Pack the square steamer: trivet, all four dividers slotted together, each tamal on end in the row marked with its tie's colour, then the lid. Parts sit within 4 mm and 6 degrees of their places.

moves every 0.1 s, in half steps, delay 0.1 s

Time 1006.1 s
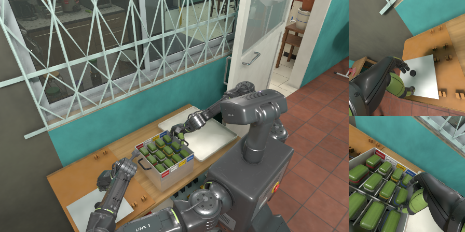C539 R500733484489599490437501578040t515509625i515583625m506545563r490543556l478542551e585670509 L429728408500600500593500463050t515486624i524421625m507421625r490460566l478461560e446673322

R557460544503500495500m500500506r500498506l501498506 L433574498500476500500
R573470556503500495500m500500506l501499503 L437574499500478502500
R583478564503500493500m500500505e596490491 L449568500498480502500
R585480566505500493500m500499504r500500502l500500502e597492485 L460560500498482502500
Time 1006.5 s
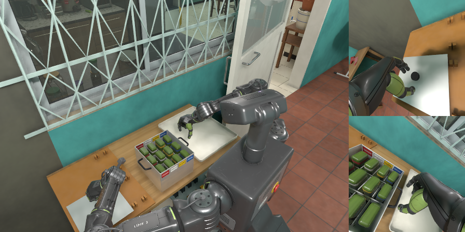C539 R512725495492599492437501578039t515510625i515583625m506544571r490540562l479540556e600666509 L414745408501600499598499479050t515486624i524421625m507421625r490460566l478461560e444678327

R585482566505500493500r500500502e594502480 L472542500500488502500
R584482562505498491500m500500501r500500502e593508476 L484526498500492500500
R578482559r500500502l500500502e579508472 L494512499
R569484552503500493500
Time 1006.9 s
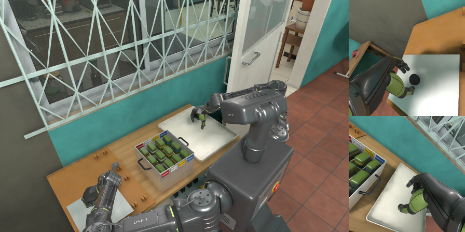C539 R530722509497600496436501577039t515510625i515583625m506543574r490540565l478540558e621666505 L409753408501600498599499488050t515486624i524421625m507421625r490460566l478461560e443682332

R550490539
R532492523502500498500l501499501
R516494512502500498500
hold
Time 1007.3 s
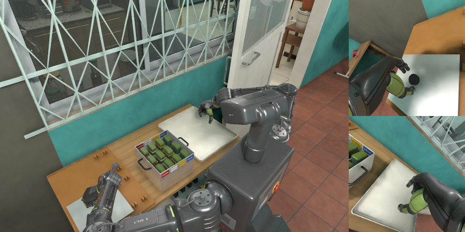C539 R539720517500600497436502577039t515510625i515583625m506544574r490540566l479539560e632668500 L409754408501600498599499488050t515486624i524421625m507421625r490460566l478461560e443683333

hold
hold
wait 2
R500498498
R499498496 L502496498
